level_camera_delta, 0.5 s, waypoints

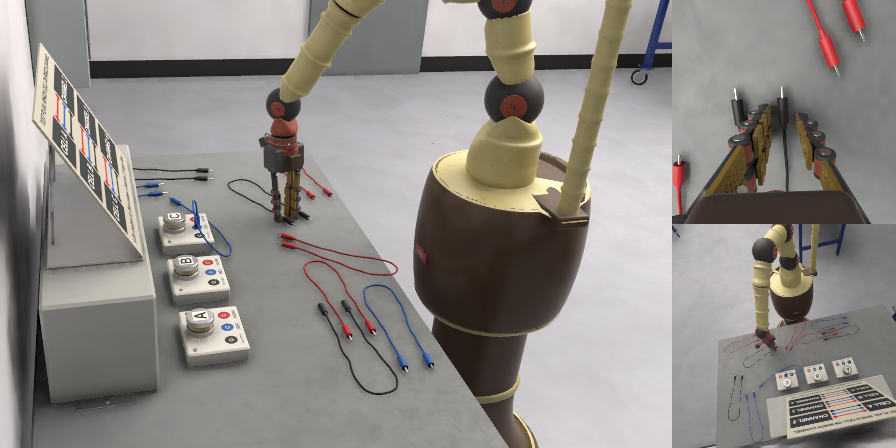R -60 891 1687, 6 100 -6, -75 0 -66, 30. Base. Camera 1736, 4 48 88, 100 -8 0

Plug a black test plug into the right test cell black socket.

R500502501500498500500 B500500500
